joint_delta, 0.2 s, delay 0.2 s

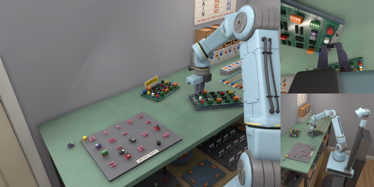R joints 45 30 21 97 -31 64 145, 503 -258 81, 0 -1 -100, 2 100 -1, 20. Torso joints 436. Base. Camera -110 469 577, 75 -47 -47, -57 -82 -8

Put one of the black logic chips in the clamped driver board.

R519539425434527516654480 B500500500
